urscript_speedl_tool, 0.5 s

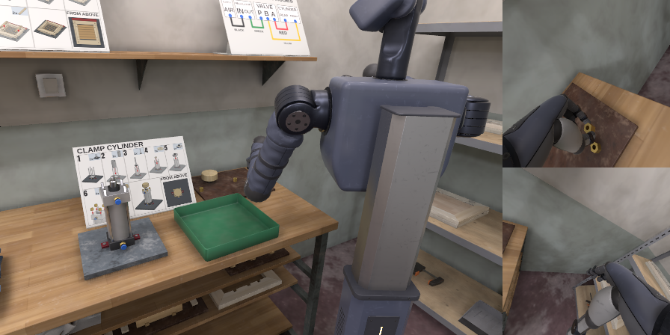R 433 279 1281, 0 100 0, 5 0 100, 96, tips 15 -12 123, 21 106 124, 4 106 125, -13 107 122, -28 104 102. L 54 584 1364, 0 100 0, 15 0 -99, 4, tips 16 -33 124, 16 -60 125, 7 -45 63, -10 -42 56, -22 -42 51. Camera 647, 1 37 93, 100 -4 0

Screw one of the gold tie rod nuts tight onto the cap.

speedl(in_tool([0.000, 0.000, 0.000, 0.00, 0.00, 0.00]), a=5) # right
rq_move(0) # right
set_thumb([0.000, 0.000, 0.000]) # right
set_index([0.000, 0.000, 0.000]) # right
set_middle([0.000, 0.000, 0.000]) # right
set_ring([0.000, 0.000, 0.000]) # right
set_little([0.000, 0.000, 0.000]) # right
speedl(in_tool([-0.157, 0.136, -0.108, -0.01, 0.00, 0.14]), a=5) # left
rq_move(255) # left
set_thumb([0.000, 0.000, 0.000]) # left
set_index([0.000, 0.000, 0.000]) # left
set_middle([0.000, 0.000, 0.000]) # left
set_ring([0.000, 0.000, 0.000]) # left
set_little([0.000, 0.000, 0.000]) # left
